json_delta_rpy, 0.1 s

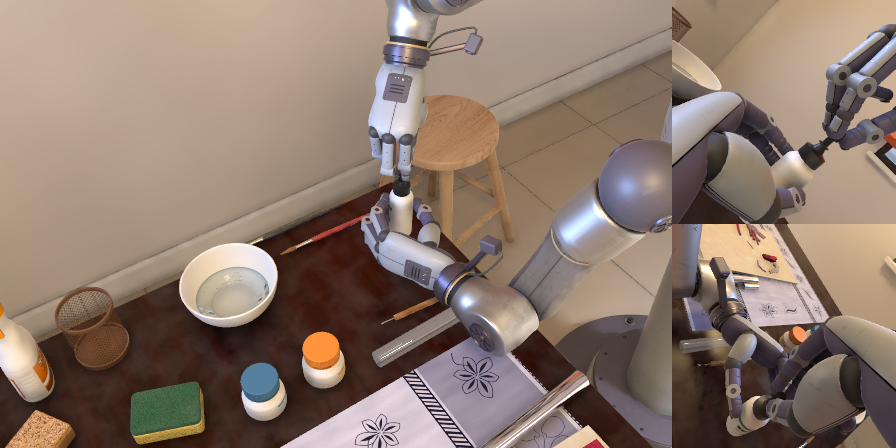R 586 178 186, 2 -3 -100, 21 98 -2, 3, tips 17 40 137, 23 61 138, 6 59 137, -11 28 71. L 590 182 112, 14 -99 -6, -98 -14 -12, 30, tips 16 -28 136, 25 -75 137, 6 -74 138, -14 -72 133. Camera 531 990 901, 14 -69 -71, -99 -12 -7

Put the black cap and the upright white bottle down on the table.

{"right": {"position": {"x": -0.5, "y": 0.7, "z": 2.6}, "grip": 0.00, "thumb": {"thumb_x": 0.0, "thumb_y": 0.0, "thumb_z": 1.0}, "index": {"index_x": 1.0, "index_y": 1.5, "index_z": 0.7}}, "left": {"grip": 0.15}}
